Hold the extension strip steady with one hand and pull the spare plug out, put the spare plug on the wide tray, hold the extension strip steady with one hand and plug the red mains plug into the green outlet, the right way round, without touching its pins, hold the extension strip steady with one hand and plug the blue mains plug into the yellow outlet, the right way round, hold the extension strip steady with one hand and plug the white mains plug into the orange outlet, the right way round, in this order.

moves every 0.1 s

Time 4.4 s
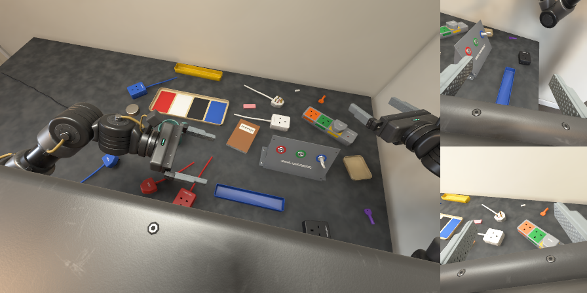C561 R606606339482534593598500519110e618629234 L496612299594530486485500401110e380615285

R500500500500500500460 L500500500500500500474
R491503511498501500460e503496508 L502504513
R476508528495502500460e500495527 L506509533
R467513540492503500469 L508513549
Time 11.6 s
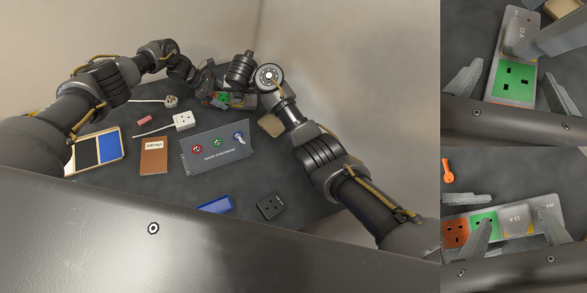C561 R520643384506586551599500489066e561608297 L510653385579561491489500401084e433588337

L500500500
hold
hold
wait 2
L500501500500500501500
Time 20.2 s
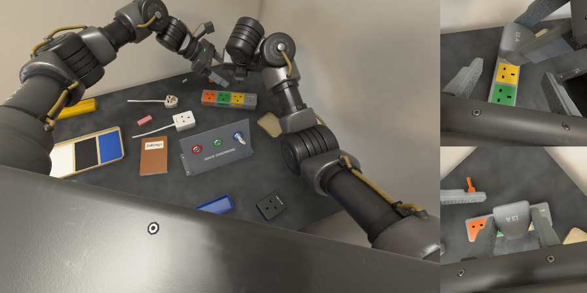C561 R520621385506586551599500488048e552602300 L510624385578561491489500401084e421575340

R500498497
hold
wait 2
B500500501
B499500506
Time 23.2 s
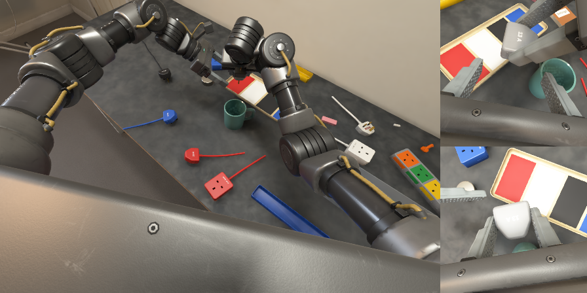C562 R519620385505586551599500489048e552602300 L509624385579561492490500401084e420575339

B495500536
R502500500 L501500500 B496500527
L501500500 B498500519
L502500500 B499500510
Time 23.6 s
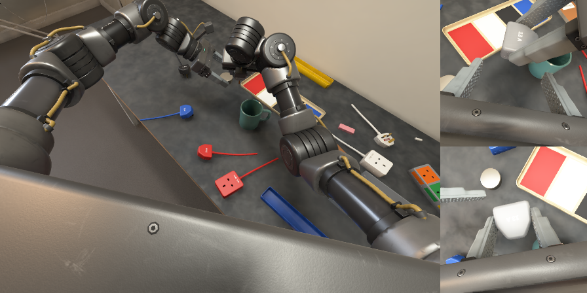C561 R520620385505586551599500489048e552603300 L510623385579561492490500401084e421575340

R502500500 L503500500500501500500
L502500500
R501499499500501500500
hold
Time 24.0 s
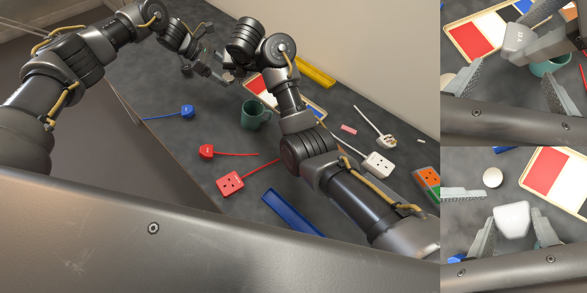C561 R520620385505586551599500489048e552603300 L510624385579561491489500401084e421575340

hold
hold
hold
R517510505 L494505480500499505486
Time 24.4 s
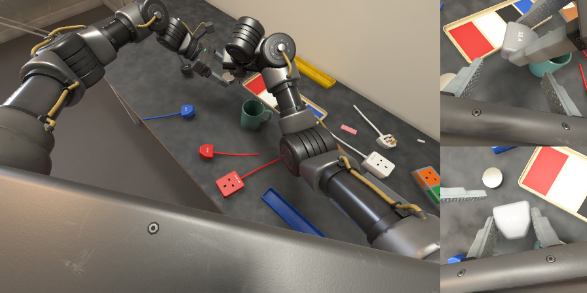C562 R520620385506586551599500488048e552603300 L510624384578562491489500401084e421575340

R534521511 L487511460501498509500
R542526513498501501500 L483513451501498511500
R541525512495503501500 L485512452500498511500
R542526512492505501500 L484513452500498512500
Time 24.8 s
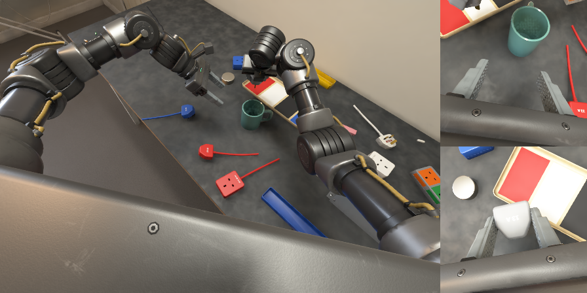C561 R538632391507589546599500485048e562603301 L503629364567574495493500400070e407580334

R541526512490507502500 L484513453501498511500
R540525511490507502500 L484513452500499511500
R538523510491507502500 L484512452500499511500
R532519508492505502500 L484513452500498512500
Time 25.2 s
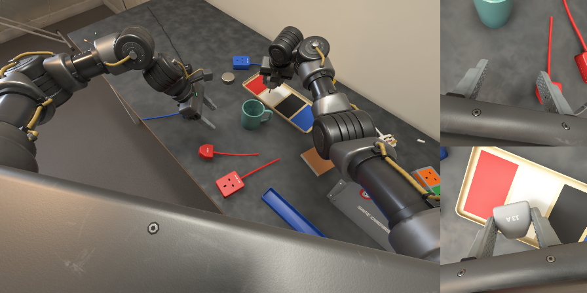C562 R553641395508594533597500476048e569595306 L497634346556583497495500400070e401582330

R524514506494504501500 L485513452500498512500e500492503
R512507503497502500500 L485512452500498512500e503484508
R504502501499501500500 L484511455500499511500e507479511
L490507472500500507500e507486508
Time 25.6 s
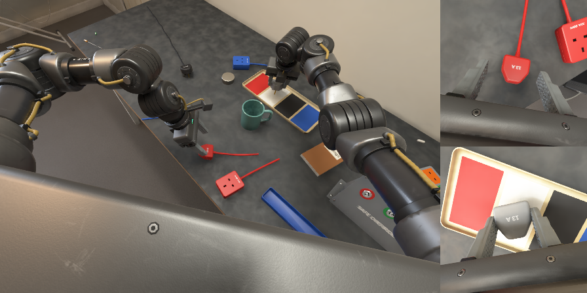C561 R559645397507596527596500473048e571589309 L490640325540591500498500400070e402576333

L497502491e503493504
L500500499e501499501
hold
L500500500500500500500
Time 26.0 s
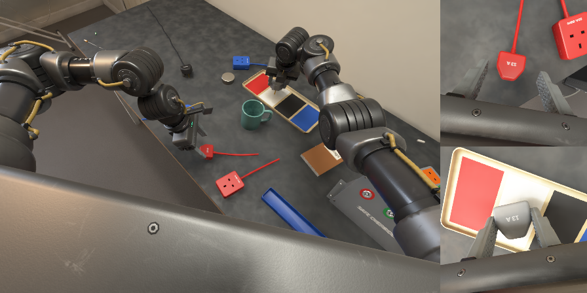C562 R559646396507596527596500473048e571589309 L489640324540592499498500400070e403575333

hold
R500500500
R502505503
R503510506
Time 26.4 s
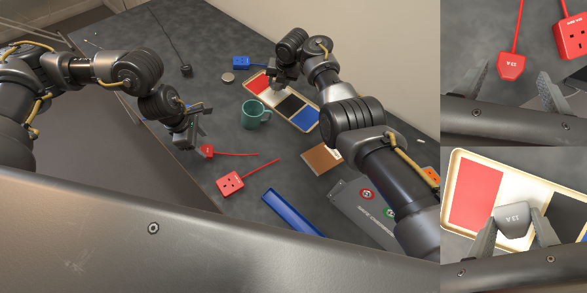C561 R559647397507596527596500473048e571588309 L489640324540592499498500400070e402575334

R503511505
R501509502
R500506500
R500503499
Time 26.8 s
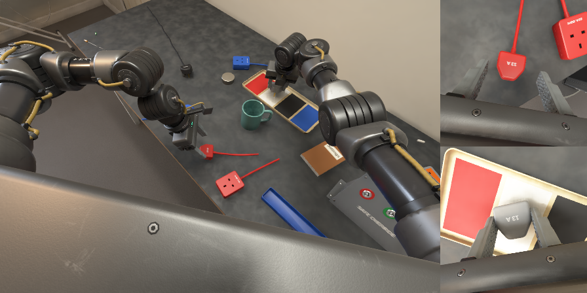C561 R560651398508596527596500473048e570586310 L489640324540592499498500400070e402575334

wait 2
R500500500
hold
R500500500500500500520 L501504500
L502512500
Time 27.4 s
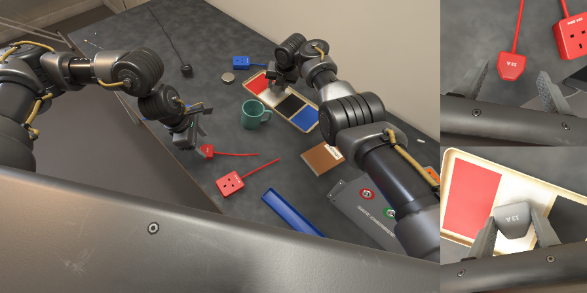C561 R560651398507596527596500473048e570586310 L490641324540592499498500400070e403576334

L503517500500499500500
L504518501
L504517501
L503516500
